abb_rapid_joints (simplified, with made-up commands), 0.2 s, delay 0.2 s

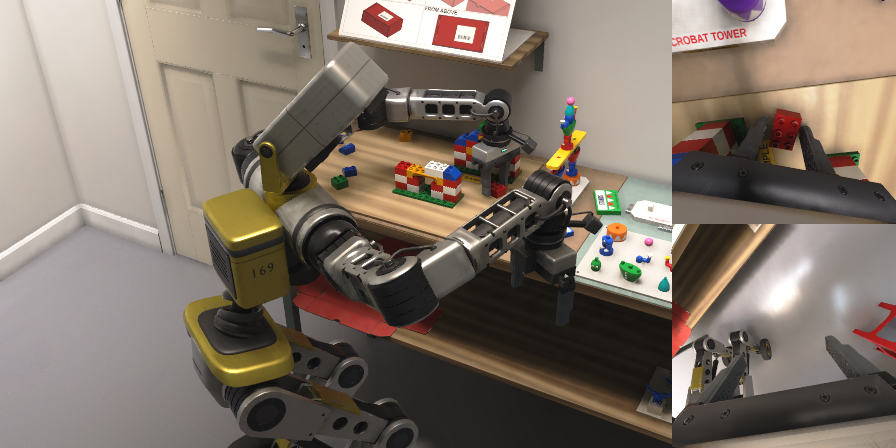R joints 25 118 -10 108 120 -98 12, 292 -447 159, 0 0 -100, 0 -100 0, 110. L joints 97 8 -95 50 -82 92 -38, 573 67 25, 0 0 -100, -98 -18 0, 46. Torso joints 215. Base. Camera -455 -1324 1074, 34 76 -55, 89 -45 -8
T_ROB_R: MoveAbsJ [25.3,117.8,-10.3,108.3,119.5,-97.6,11.5], v10, fine, tool0;
T_ROB_R: g_MoveTo 110.0;
T_ROB_L: MoveAbsJ [97.1,7.9,-95.0,49.9,-81.9,91.7,-38.2], v10, fine, tool0;
T_ROB_L: g_MoveTo 45.6;
Set_torso [214.9];
Set_base [0.0,0.0,0.0];

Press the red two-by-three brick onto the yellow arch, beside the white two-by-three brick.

T_ROB_L: MoveAbsJ [97.1,7.9,-95.0,49.7,-81.9,91.6,-38.2], v10, fine, tool0;
T_ROB_L: g_MoveTo 5.7;
